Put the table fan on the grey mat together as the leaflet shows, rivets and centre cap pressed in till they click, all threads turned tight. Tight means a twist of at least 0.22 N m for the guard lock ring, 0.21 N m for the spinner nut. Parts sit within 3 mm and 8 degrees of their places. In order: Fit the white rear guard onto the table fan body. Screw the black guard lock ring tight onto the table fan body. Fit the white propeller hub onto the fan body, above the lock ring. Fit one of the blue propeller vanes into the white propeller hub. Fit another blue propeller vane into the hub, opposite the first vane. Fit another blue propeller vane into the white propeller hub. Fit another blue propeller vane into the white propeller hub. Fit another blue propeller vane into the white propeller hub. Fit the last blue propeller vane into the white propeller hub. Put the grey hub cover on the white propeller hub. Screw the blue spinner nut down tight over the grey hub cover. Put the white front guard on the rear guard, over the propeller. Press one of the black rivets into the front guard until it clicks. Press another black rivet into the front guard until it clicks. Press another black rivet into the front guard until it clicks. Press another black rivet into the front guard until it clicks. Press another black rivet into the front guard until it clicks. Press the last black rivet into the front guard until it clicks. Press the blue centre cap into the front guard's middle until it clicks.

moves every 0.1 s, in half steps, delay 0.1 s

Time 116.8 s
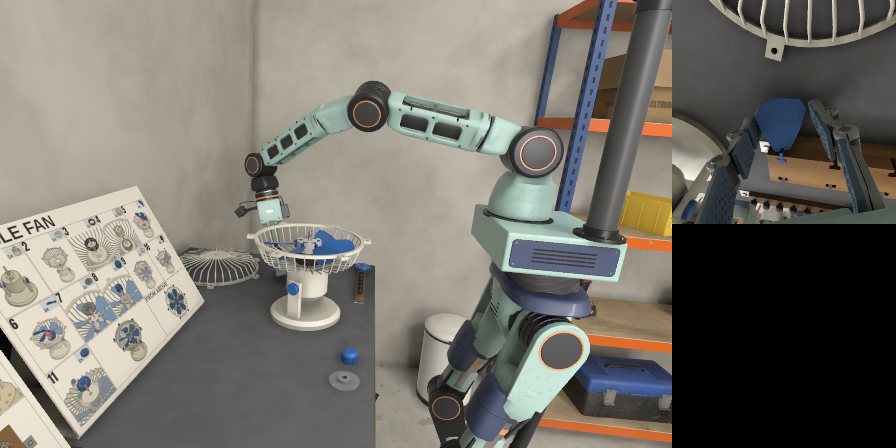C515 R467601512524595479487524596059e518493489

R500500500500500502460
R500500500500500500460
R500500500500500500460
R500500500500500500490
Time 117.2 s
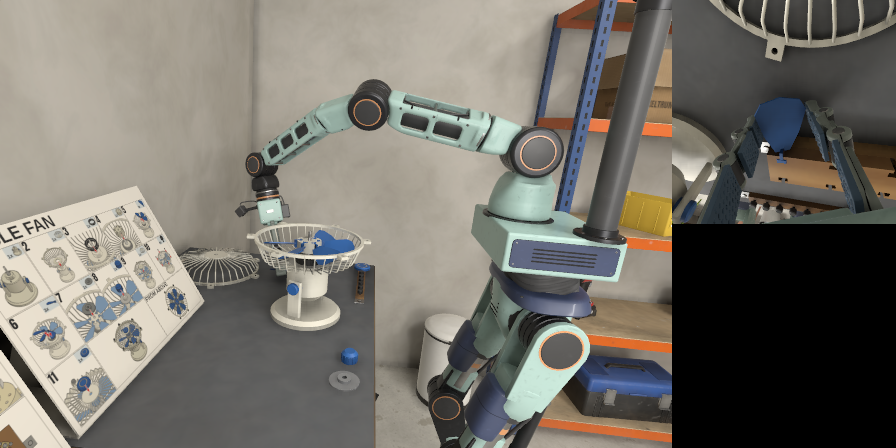C515 R467601512523595479486524596050e519492489

R500500500500500500490
R500500500500500500490
hold
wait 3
R500490500
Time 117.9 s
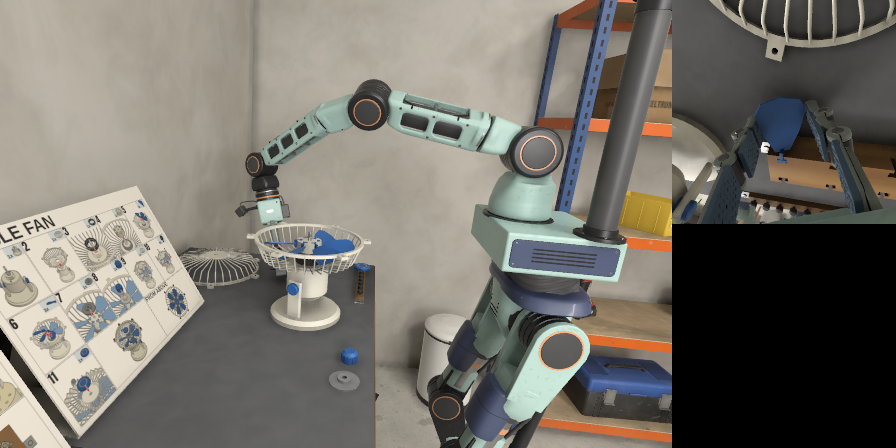C515 R467601512523595479486524596050e519492489

R500478500
R500470500
R500466500
R500450500500506498500
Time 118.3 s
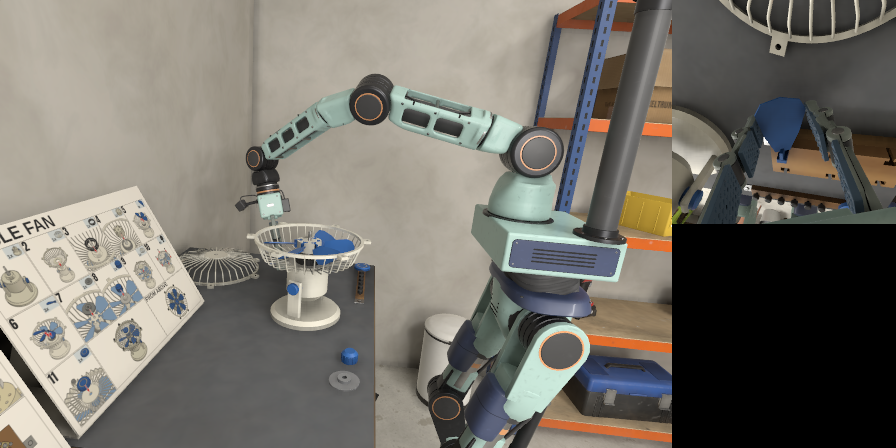C515 R467596512523595479486524596050e519489489

R502430498500514498500
R500404494500530502500
R501386488500546502500e535412482
R507380476500554502500e540406472
